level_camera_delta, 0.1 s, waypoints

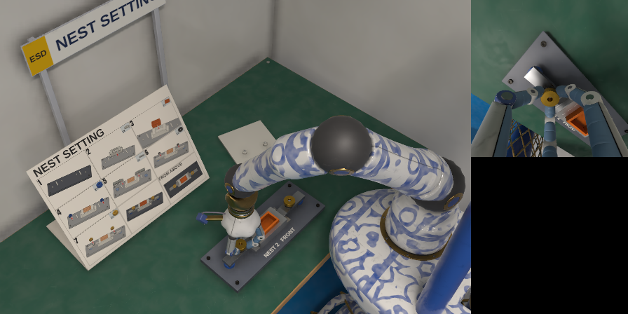R 7 1153 728, -1 100 0, 48 1 88, 23, tips 0 -18 145, 16 11 146, -17 11 146. Base. Camera 1214, 0 75 66, 100 0 0

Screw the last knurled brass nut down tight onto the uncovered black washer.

R501502500500577499485t500501500i498499499m502499499 B499500500
